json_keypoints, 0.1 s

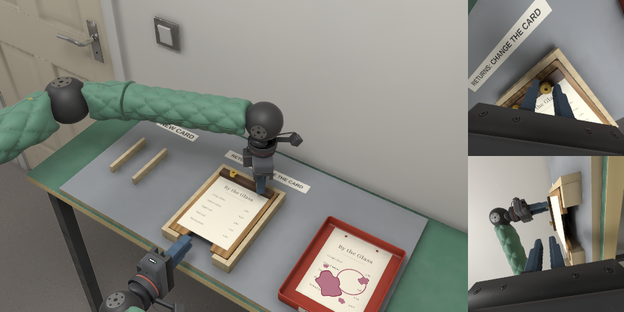R 657 -70 93, 94 34 -4, -4 -1 -100, 13. L 914 -17 77, 0 0 -100, -56 -83 0, 26. Base. Camera 331 -679 1026, 43 57 -69, 80 -60 0
{"right": {"points": [544.2, -110.9, 97.9, 657.4, -69.4, 110.0, 656.1, -69.8, 76.6]}, "left": {"points": [914.1, -16.9, 196.6, 900.6, -35.9, 76.6, 926.7, 2.6, 76.6]}, "base": [0.0, 0.0, 0.000]}

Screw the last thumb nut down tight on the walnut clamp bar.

{"right": {"points": [544.1, -111.0, 97.9, 657.2, -69.5, 110.0, 656.0, -69.8, 76.6]}, "left": {"points": [913.4, -16.6, 197.6, 899.8, -39.7, 77.6, 926.9, 6.5, 77.6]}}
